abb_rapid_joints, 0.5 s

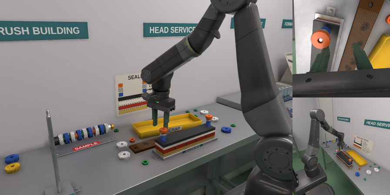R joints -19 30 95 0 55 -88, 497 85 899, 0 0 -100, 95 30 0, 44. Torso joints 391. Base. Camera -175 582 1283, 80 -51 -30, -54 -84 0
MoveAbsJ [-19.4,29.8,94.9,0.2,55.1,-88.3], vmax, fine, tool0;
g_MoveTo 43.9;
Set_torso [390.7];
Set_base [0.0,0.0,0.0];

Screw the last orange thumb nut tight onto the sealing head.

MoveAbsJ [-24.1,27.3,99.2,0.2,53.7,-83.5], vmax, fine, tool0;
g_MoveTo 44.4;
Set_base [-0.6,-0.3,0.0];
